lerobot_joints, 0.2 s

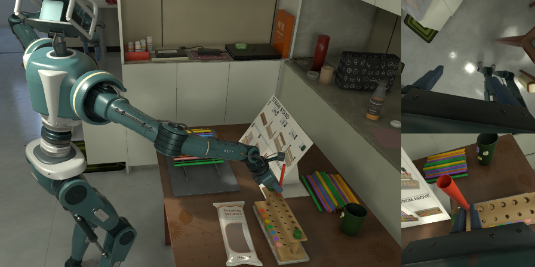R joints 68 83 -93 71 73 -30 33, 483 -682 899, 55 -32 -77, -50 -87 1, 10. L joints 1 103 9 110 106 -95 21, 353 440 1096, 0 0 -100, 0 -100 0, 110. Torso joints 425. Base. Camera -463 -1267 1766, 58 62 -52, 75 -66 4
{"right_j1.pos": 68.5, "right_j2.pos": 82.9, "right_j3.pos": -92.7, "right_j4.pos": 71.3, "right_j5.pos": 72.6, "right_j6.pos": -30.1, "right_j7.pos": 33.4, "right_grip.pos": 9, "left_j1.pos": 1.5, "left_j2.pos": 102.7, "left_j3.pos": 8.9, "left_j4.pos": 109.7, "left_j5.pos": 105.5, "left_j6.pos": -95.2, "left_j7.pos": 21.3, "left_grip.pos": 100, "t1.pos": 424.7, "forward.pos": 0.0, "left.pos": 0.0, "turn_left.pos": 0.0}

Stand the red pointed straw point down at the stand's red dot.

{"right_j1.pos": 67.9, "right_j2.pos": 82.5, "right_j3.pos": -92.9, "right_j4.pos": 70.8, "right_j5.pos": 72.5, "right_j6.pos": -29.4, "right_j7.pos": 33.8, "right_grip.pos": 7, "left_j1.pos": 1.5, "left_j2.pos": 102.7, "left_j3.pos": 8.8, "left_j4.pos": 109.7, "left_j5.pos": 105.5, "left_j6.pos": -95.2, "left_j7.pos": 21.3, "left_grip.pos": 100, "t1.pos": 424.7, "forward.pos": -0.1, "left.pos": -0.1, "turn_left.pos": 0.0}
